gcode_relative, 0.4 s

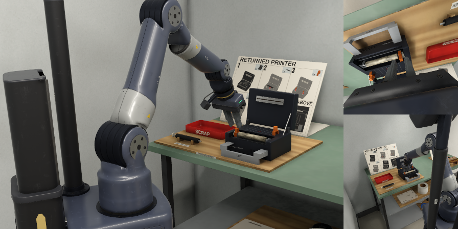R 527 304 114, 36 20 -91, -48 88 0, 23. Base. Camera -187 -1214 608, 29 92 -26, 95 -32 -5

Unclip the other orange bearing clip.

G91 G1 X2.3 Y2.0 Z-4.2
